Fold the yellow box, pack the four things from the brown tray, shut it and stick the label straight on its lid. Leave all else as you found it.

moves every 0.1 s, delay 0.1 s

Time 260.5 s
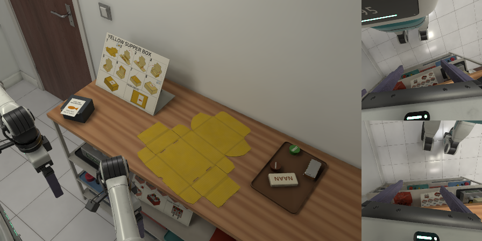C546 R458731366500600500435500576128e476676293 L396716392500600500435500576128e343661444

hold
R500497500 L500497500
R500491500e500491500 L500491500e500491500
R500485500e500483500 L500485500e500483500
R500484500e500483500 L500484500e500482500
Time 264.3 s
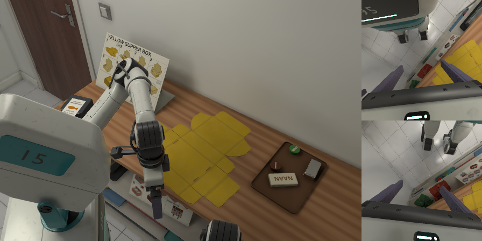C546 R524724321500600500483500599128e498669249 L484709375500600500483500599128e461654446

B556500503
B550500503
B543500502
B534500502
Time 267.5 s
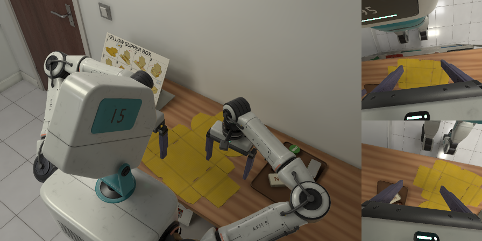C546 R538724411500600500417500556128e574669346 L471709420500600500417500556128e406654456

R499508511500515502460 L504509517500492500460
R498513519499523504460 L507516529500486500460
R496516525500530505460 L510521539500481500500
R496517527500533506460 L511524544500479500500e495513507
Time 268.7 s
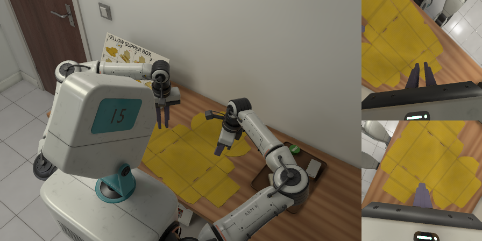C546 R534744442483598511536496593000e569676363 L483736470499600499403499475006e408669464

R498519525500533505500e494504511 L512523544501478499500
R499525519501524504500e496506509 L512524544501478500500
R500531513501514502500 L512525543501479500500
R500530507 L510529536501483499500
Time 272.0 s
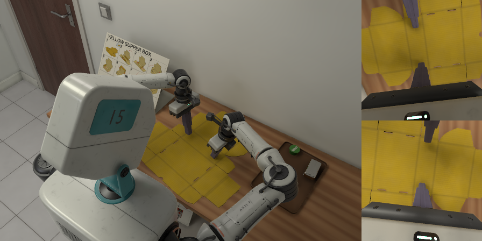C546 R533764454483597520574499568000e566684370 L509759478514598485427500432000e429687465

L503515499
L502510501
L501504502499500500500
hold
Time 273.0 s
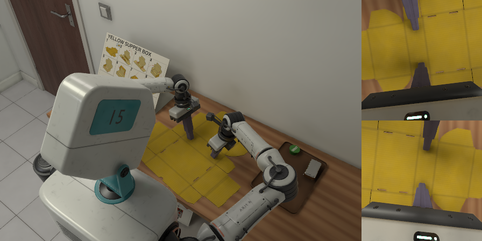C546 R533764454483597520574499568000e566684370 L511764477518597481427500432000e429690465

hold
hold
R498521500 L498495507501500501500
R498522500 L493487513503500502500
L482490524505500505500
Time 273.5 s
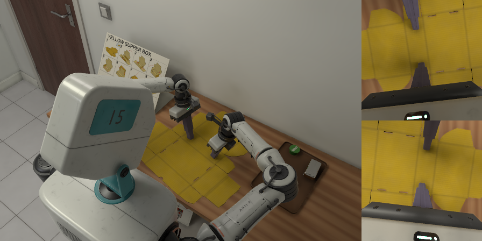C546 R533764454483597520574499568000e566684370 L510763478517597482427500432000e429690465

L472500533507500507500
L468504538508500508500
L469504537509500508500
L476507529507500507500e497494500
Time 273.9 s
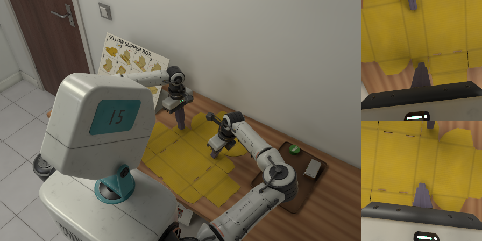C546 R533764454483597520574499568000e566684370 L499760490508599492427500432000e426687466

L484512521504500505500
L492517511502500503500
L498520503
L503513499
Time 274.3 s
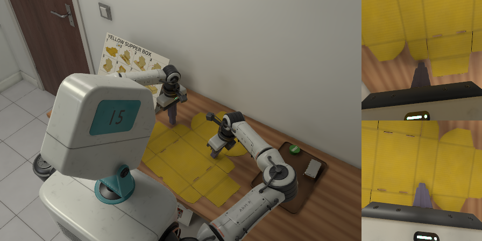C546 R533764454483597520574499568000e566684370 L491764499500600500427500432000e425686466

L507509496
L509510493
L512510490
L515510487
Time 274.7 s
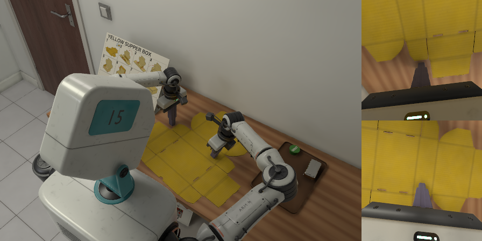C546 R533764454484597520574499568000e566684371 L491765499499600501428500431000e425687466

L515509486
L512508489
L512506489
L512505489
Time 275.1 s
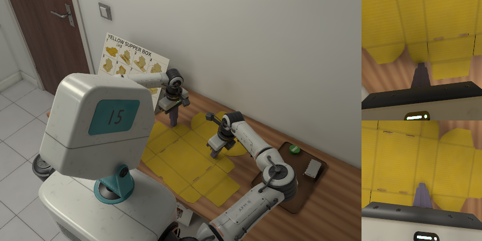C546 R533764454484597520574499568000e566684371 L492765498498600502428500431000e427686465

L512503489
L512500489
L512495489
L512487489
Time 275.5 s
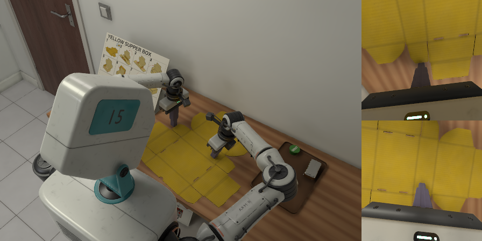C546 R533764454484597520574499568000e566684370 L492765498498600503428500431000e427686465

L513481489
L516476486
L519476482
L523490477497501498500
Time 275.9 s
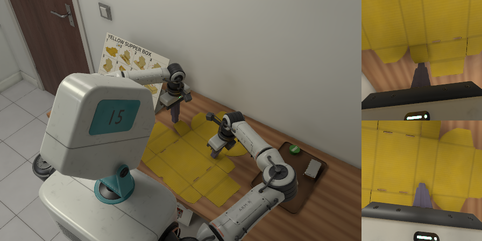C546 R534764454484597520574499568000e566684370 L495756495499600501427500431000e428682464

L526505474495500496500
L527516473490500492500
L525520475487500488500
L519520482489500489500
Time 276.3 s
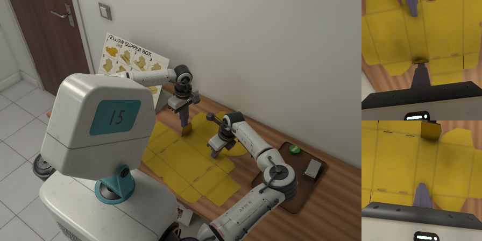C546 R534764454483597520574499568000e566684370 L505755484506600494427500432000e431683463

L512518489492500493500
L507516495495500497500
L504515499
L502510500
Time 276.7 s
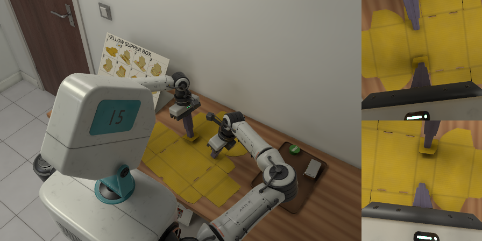C546 R534764454483597520574499568000e566684370 L511762478517597482427500432000e429690465

hold
L501507501499500500500
hold
R497520500 L501508501
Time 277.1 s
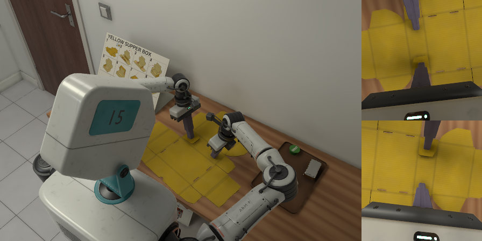C546 R534764454484597520574499568000e566684370 L511763477518597482427500432000e429691465

R498508500 L501512501
R500495498498499501500 L502516501
R512489486496499498500 L502520501
R527487473493500494500 L500523500
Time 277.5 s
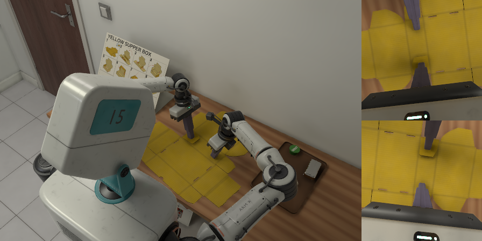C546 R533763453483597518573500568000e566684371 L511763478518596481427500432000e429691465

R535495464491500492500 L499524499
R536502464490500492500e507488484
R531507468491500493500
R523510476493500494500
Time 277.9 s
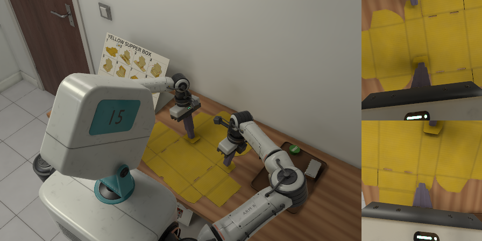C546 R547760438495600507573499568000e570678363 L512763478518597482427501431000e429691465

R514517488495500497500 L500524499
R505520498
R499515504
R496507508
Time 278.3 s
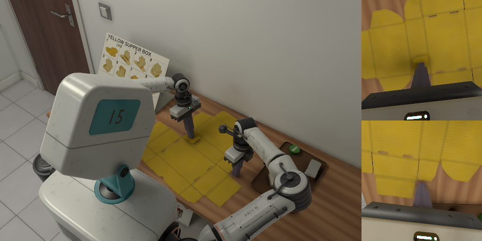C546 R553765431500600500573500568000e571680361 L512763478518597482427501431000e429691465

R493507511 L500524499
R490507513
R489507514
R489507514
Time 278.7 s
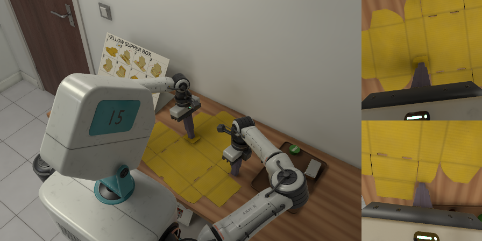C546 R552765433501600499574500568000e570680364 L512763478518597482427501431000e430691465

R490506513
R490504512
R490502511
R491500511
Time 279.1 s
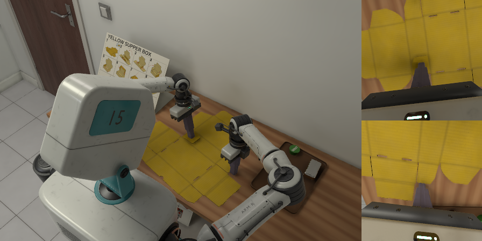C546 R552765434502600497574500568000e568680366 L511763478518597483427501431000e429691465

R491497511
R491493511
R491486510
R491480511
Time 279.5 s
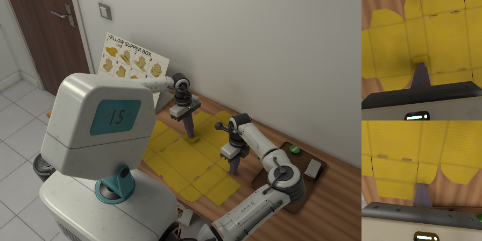C546 R551764434502600497574500568000e568679366 L511763479518597483427501431000e429691465

R487474514
R484474518
R480488524502499502500
R477504528504500504500e488502517
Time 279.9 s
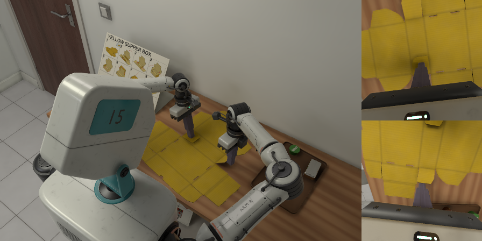C546 R547753438501600499573500568000e566675368 L511763479518597483427501431000e429691465

R475516530509500509500 L501524495
R477520528513500512500
R483520522512500511500 L500524496
R489518515508500507500
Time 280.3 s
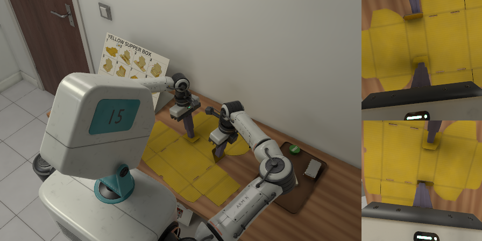C546 R536757450490599511573500568000e564679371 L511763479518597483427501431000e429691465

R496516508504500504500
R499514504
R500510502
R501506501
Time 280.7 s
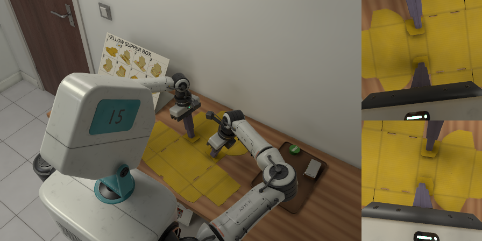C546 R533763454483597519573500568000e566684371 L512763479518597483427501431000e429691465

hold
hold
R502490500499500500500 L499509497499501501500
R502474498498500499500 L498493498499501502500
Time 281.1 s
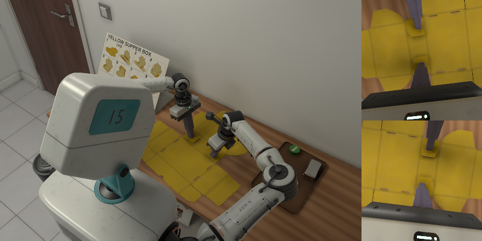C546 R533763453483597519573500568000e566684371 L512763479518597483427501431000e429691465

R498460493498500498500 L496471499500500502500e499482498
R490458486 L492453501502500501500e494472498
R477476477 L475465499503500503500e478475502
R465497469 L459485495504500504500
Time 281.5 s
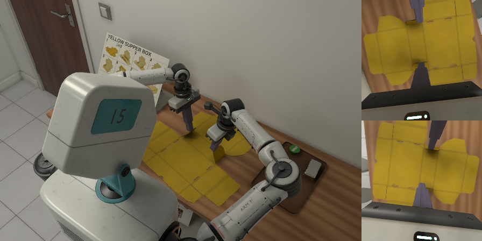C546 R530747449485597517573499568000e566676368 L508750478515598484427500432000e428684464

R459506466500500501500e503488488 L449498492504500504500
R459507466 L447504490504500504500
R459507466501500501500 L446507490504500505500
R460508466 L446508490504500505500
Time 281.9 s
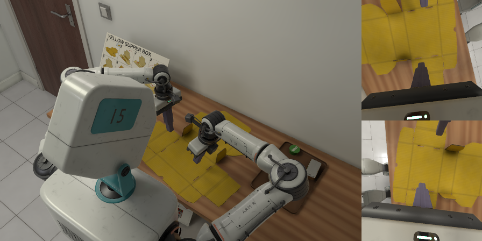C546 R512749434484597518573499568000e567670363 L486749474510599491427501432000e408678467

R465515470500500501500 L446507490504500505500
R472523477 L447508491504500505500
R485529487 L454516492504500505500e464502493
R495529496500499501500 L463524493503500504500
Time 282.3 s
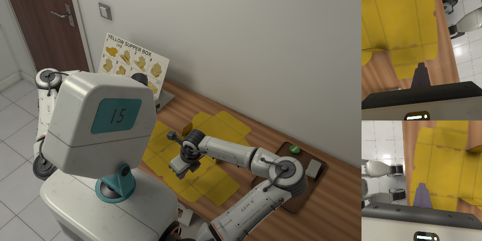C546 R499756422484597519573499568000e566669363 L463752470503600498427501432000e388678465

R500525499e500510506 L479527496
R500519500 L493528499
R500510500 L500525500
L501519501
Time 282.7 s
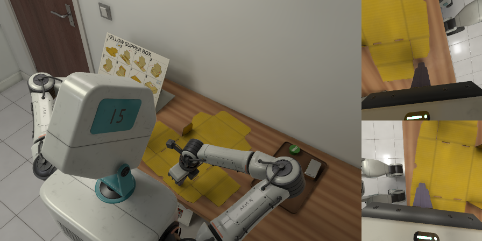C546 R498764421483597520573499568000e566672366 L455764468500600500427500432000e381681463

L500511501
hold
hold
R500513500 L505510498
R499516501 L510510494
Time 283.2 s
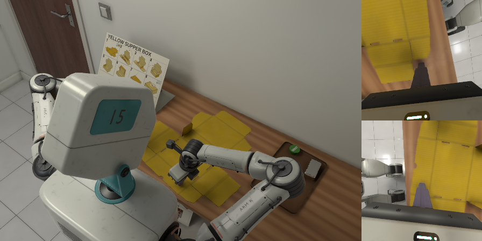C546 R498764421483596520573499568000e566672366 L455765468500600500427500432000e382683464

R499517501 L515510489
L519509484
L516508486
R501517500 L512506490
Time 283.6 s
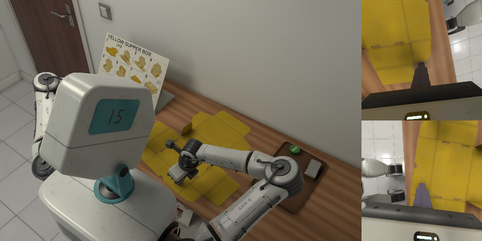C546 R498764422484597520573498568000e565672366 L457765466498600502428500431000e386682465

R499517501 L510505490497501497500
L510503491
L510500491
L510495491
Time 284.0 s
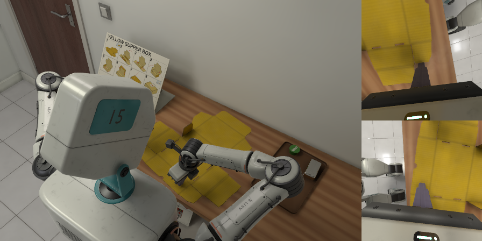C546 R498764421484597519573499568000e566672366 L458765466497600503427500431000e387681465

R499517502500500502500 L510486491
L510479490e499489497
R498517502 L514474486
L517475482
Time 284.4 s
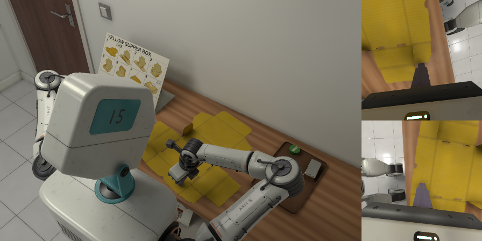C546 R498764421484597519573499568000e566672366 L459759465498600503427500431000e387679465

L522489477496501498500
L525503474495500496500
L527514473491500491500
L525519474486500488500
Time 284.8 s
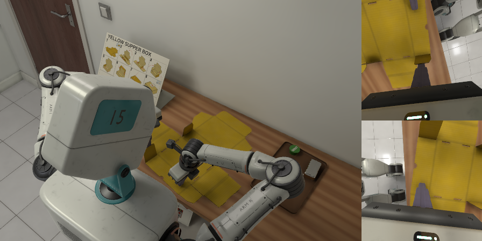C546 R498764421483597519573499568000e566672366 L468754455502600498427500432000e393676465

L518518481488500490500
L511516489492500493500
L506515495496500496500
L503514499498500498500e499505501
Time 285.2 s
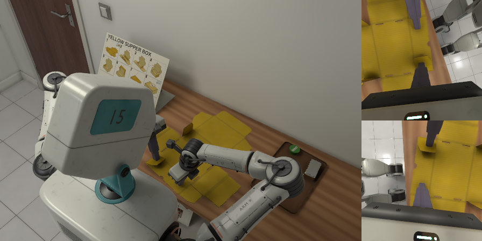C546 R498764421483597519573499568000e566672366 L476761446516597483427500432000e392683467

L501509500e501500500
hold
hold
hold
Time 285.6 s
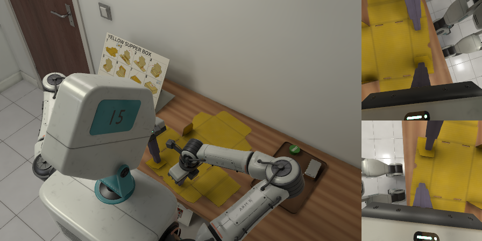C546 R498764421483597519573499568000e566672366 L477763446518597482427501432000e391684467

R500503501 L501510501
R503491499499500500500 L501513500
R515487486496500497500 L501516500
R529490471492500494500e508487479 L500519500
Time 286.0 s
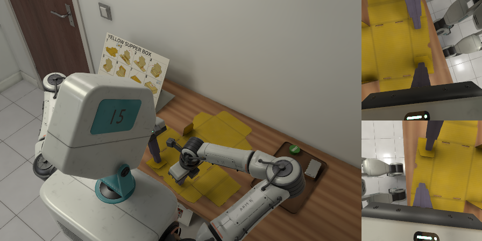C546 R499761420484597518573499568000e566672365 L477763446518597482427501432000e391684467

R536497464490500492500e508490478
R535502464490500492500e507493479 L500520499
R529506469492500493500
R523509477494500494500
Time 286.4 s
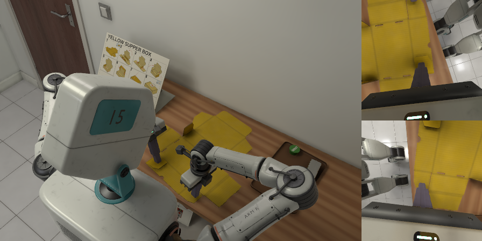C546 R514760404496600505573500568000e570668356 L477763446518597482427501432000e392684467

R513515489496500497500
R504519498498500499500
R499514504
R495507508
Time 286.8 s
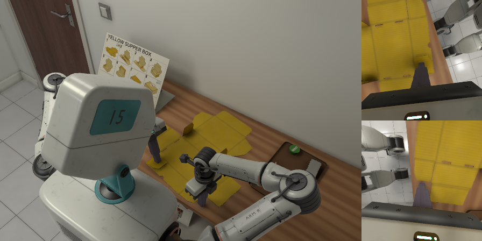C546 R519765400500600501573499568000e571669354 L477763446518597482427501432000e392684467

R491507513
R487507517
R488506516
R491504513
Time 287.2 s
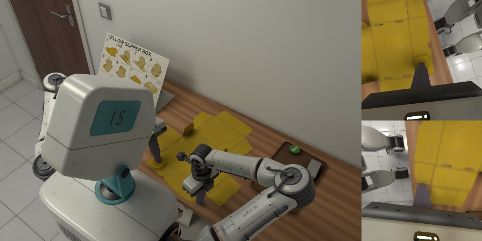C546 R517765401502600498573500568000e569669358 L477763446518597483427502432000e392684467

R492503512
R492501512
R492497512
R492493512
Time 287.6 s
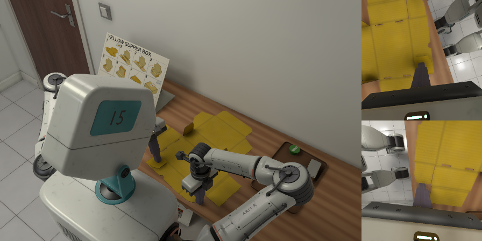C546 R517765401503600497573500568000e568669359 L477763446518597483427502432000e392684467

R493485512
R492478513
R488473517e494486499
R484474521
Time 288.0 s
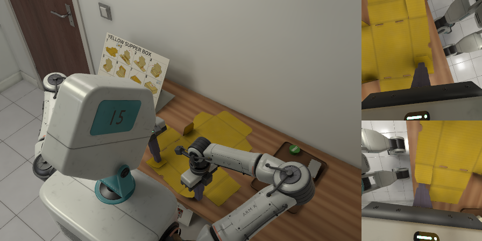C546 R515758403502600498573500568000e568666358 L477763447518597483427502432000e392684467

R480488525503500503500
R477503528504500504500
R475515531509500508500
R476519529513500512500
